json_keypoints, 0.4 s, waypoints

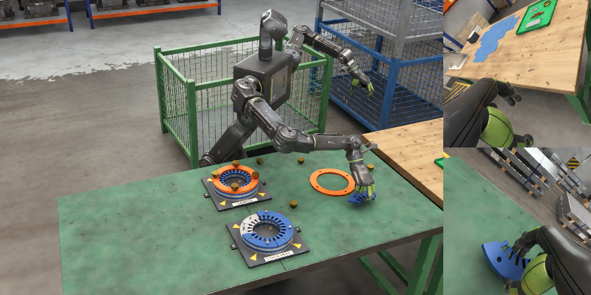R 616 -188 50, 2 -1 -100, 81 -59 2, 43, tips 15 15 124, 24 73 125, 6 73 125, -10 40 59, -21 40 53. L 345 487 168, 1 1 -100, -99 -16 -1, 58, tips 15 -10 124, 24 -84 126, 7 -83 125, -10 -40 66, -21 -40 59. Base. Camera 977 -1740 1217, -48 70 -53, 83 56 -1
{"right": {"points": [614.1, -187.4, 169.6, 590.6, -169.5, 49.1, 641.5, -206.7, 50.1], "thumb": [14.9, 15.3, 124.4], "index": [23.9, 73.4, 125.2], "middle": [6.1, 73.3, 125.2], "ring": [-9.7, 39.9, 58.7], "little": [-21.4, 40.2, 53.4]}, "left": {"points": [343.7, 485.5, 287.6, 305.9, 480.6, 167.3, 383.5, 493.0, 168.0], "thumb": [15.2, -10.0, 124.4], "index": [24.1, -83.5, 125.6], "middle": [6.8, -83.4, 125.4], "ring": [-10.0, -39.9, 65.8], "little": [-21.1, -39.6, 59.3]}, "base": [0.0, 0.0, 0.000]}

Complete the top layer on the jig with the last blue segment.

{"right": {"points": [556.8, -266.0, 184.6, 536.8, -255.3, 64.3, 579.6, -277.9, 64.9], "thumb": [17.3, 40.0, 119.3], "index": [22.8, 61.4, 122.5], "middle": [5.6, 62.4, 122.0], "ring": [-9.7, 41.4, 56.1], "little": [-21.5, 41.7, 50.7]}, "left": {"points": [343.1, 484.5, 288.4, 305.4, 479.8, 168.0, 382.9, 492.0, 168.8], "thumb": [15.2, -9.4, 124.4], "index": [24.0, -84.1, 125.5], "middle": [6.8, -84.0, 125.4], "ring": [-10.0, -40.0, 65.6], "little": [-20.8, -39.7, 59.3]}, "base": [0.0, 0.1, 0.000]}
